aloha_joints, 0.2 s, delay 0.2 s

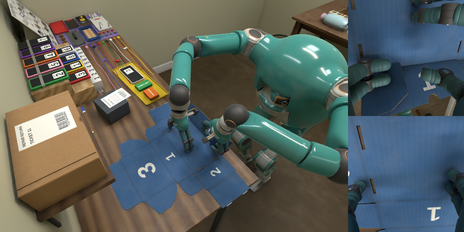R joints 127 42 -83 68 101 -89 -37, 617 -62 17, 0 0 -100, 0 100 0, 121, tips 0 -70 146, 12 69 146, -12 68 147. L joints 116 57 -66 97 -78 79 -23, 534 32 42, 1 -35 -94, 0 -94 35, 40, tips 0 29 129, 12 -28 131, -12 -29 130. Torso joints 315. Base. Camera 905 373 739, -35 -57 -75, -84 54 -2
[2.024, 0.991, -1.155, 1.698, -1.355, 1.375, -0.404, 0.31, 0.000, 0.029, 0.129, 0.012, -0.028, 0.131, -0.012, -0.029, 0.130, 2.217, 0.741, -1.451, 1.192, 1.756, -1.553, -0.638, 0.96, 0.000, -0.070, 0.146, 0.012, 0.069, 0.146, -0.012, 0.068, 0.147, 0.315, 0.000, 0.000, 0.000]

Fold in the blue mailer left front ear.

[2.046, 0.990, -1.152, 1.734, -1.345, 1.379, -0.353, 0.30, 0.000, 0.029, 0.130, 0.012, -0.028, 0.130, -0.012, -0.026, 0.130, 2.199, 0.740, -1.457, 1.197, 1.751, -1.535, -0.641, 0.84, 0.000, -0.060, 0.148, 0.012, 0.064, 0.148, -0.012, 0.066, 0.147, 0.314, 0.000, 0.000, 0.000]
